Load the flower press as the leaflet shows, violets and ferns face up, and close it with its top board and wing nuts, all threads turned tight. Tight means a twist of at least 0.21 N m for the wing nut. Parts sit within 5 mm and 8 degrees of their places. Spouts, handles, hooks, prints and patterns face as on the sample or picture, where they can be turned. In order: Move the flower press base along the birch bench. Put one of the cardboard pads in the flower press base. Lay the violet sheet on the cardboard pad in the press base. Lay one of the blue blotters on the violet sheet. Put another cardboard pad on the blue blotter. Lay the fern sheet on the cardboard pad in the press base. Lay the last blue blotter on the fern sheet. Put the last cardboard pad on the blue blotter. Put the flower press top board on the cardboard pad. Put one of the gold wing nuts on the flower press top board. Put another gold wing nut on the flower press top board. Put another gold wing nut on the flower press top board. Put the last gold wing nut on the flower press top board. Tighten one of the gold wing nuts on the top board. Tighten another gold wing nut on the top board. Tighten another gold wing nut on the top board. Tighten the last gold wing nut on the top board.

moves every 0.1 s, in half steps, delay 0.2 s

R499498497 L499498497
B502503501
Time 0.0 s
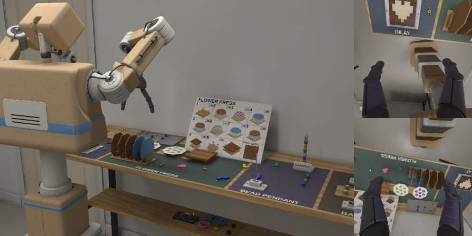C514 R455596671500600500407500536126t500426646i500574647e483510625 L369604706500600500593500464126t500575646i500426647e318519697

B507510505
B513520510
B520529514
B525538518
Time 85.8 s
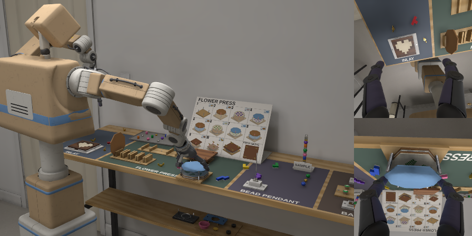C514 R518656644532579552414501551111t500435647i500563647e484564566 L387604741500600500578500437126t500575646i500426647e335519749

R496514499
hold
R496500500501500498500
hold
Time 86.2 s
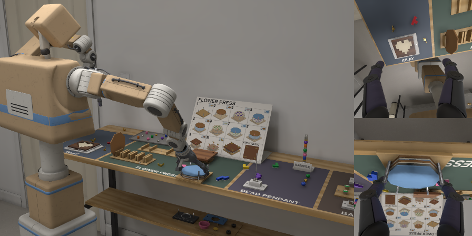C514 R518660644532579552414501551111t500435647i500563647e485565567 L387604741500600500578500437126t500575646i500426647e335519749

hold
R498496499t500505500i500492501
Rt500502500i500498500
Rt500499500i500501500
Rt500497501i500503501
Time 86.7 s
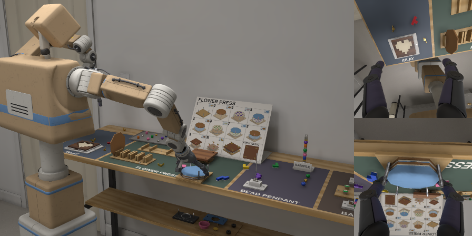C514 R518660644532579552414501551112t500435646i500564647e485565567 L387604741500600500578500437126t500575646i500426647e335519749

Rt500495501i500505501
Rt500492500i500508500
Ri500506499
Rt500497499
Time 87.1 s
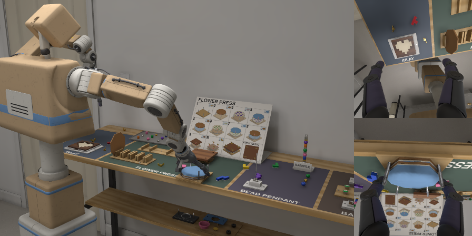C514 R518660644532579552414501551122t500430647i500569648e485565567 L387604741500600500578500437126t500575646i500426647e335519749

hold
hold
R497492501i500501500
R496476500
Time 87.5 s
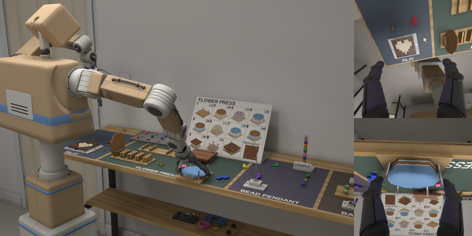C514 R518660644532579552414501551126t500425646i500573647e485565567 L387604741500600500578500437126t500575646i500426647e335519749

R495456502501502503500
R486430509503504510500
R471412521504508517500
R449406538506514528500
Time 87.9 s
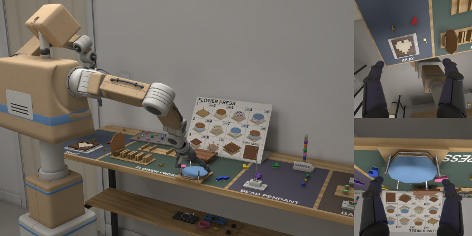C514 R516650645530579553415497553126t500425646i500574647e483562564 L387604741500600500578500437126t500575646i500426647e335519749

R429418552510520542500
R413444565509526555500
R403470574507530560500e535496559
R402488576502530561500e539494573
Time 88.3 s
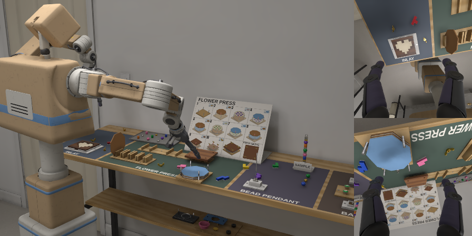C514 R503637655516582555427472563126t500425646i500574647e484559565 L387604741500600500578500437126t500575646i500426647e335519749

R400492575500530560500
R399496575498530561500
R399496575493530562500
R401498573490530560500
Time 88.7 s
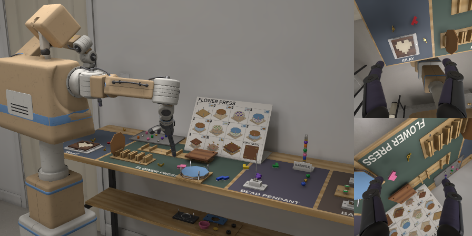C514 R482636671491584554461447575126t500425646i500574647e491559581 L387604742500600500578500437126t500575646i500426647e335519749

R403498574486530559500
R400498577483530560500
R400496575480528559500e500522594
R399498575478528558500e493524596
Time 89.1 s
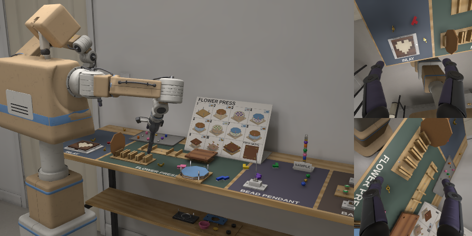C514 R461636687467580550503447585126t500425646i500574647e493563599 L387604742500600500578500437126t500575646i500426647e335519749

R401498573474526556500
R403498574470524555500
R406500571469522552500
R423506556473518541500
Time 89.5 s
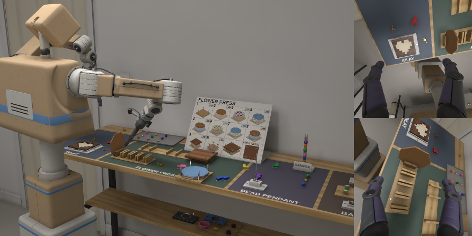C514 R439636702444570544536473589126t500425646i500574647e490569620 L387604742500600500578500437126t500575646i500426647e335519749

R439516543477514532500
R462522526487508518500
R480522512495504509500
R493512502
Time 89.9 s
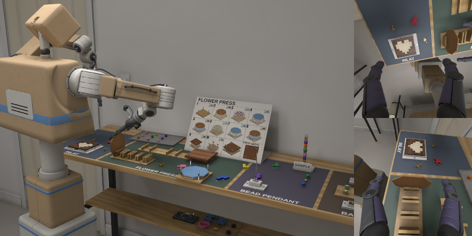C514 R426639713432562538549499587126t500425646i500574647e484577632 L387604742500600500578500437126t500575646i500426647e335519749

hold
hold
R499496497500500500500
hold
R498498499
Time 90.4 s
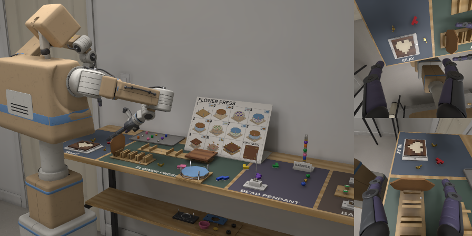C514 R425641713431562539549500587126t500425646i500574647e483578633 L387604742500600500578500437126t500575646i500426647e335519749

R498510499
R498522499
R499530497
R499534497
R499530497
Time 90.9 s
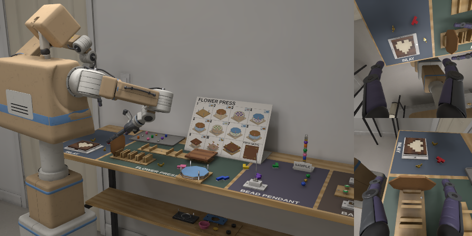C514 R425645713431562538549500587126t500425646i500574647e482580633 L387604742500600500578500437126t500575646i500426647e335519749

R499524497e493508508
R497514497e495502507
hold
hold
